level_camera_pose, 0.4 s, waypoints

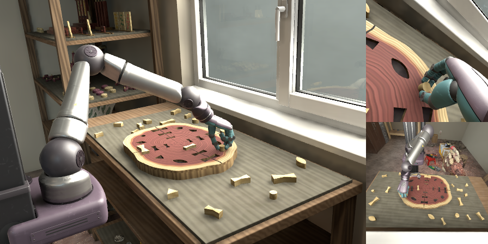R 108 516 1249, 2 100 -1, 94 -2 33, 15, tips 15 34 124, 22 64 125, 4 63 125, -10 40 67, -22 39 59. Base. Camera 582, -2 31 95, 100 6 0
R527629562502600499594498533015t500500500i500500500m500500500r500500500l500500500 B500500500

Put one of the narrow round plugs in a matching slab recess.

R527631562502600499594498533001t499500501i498496501m499496500r500501499
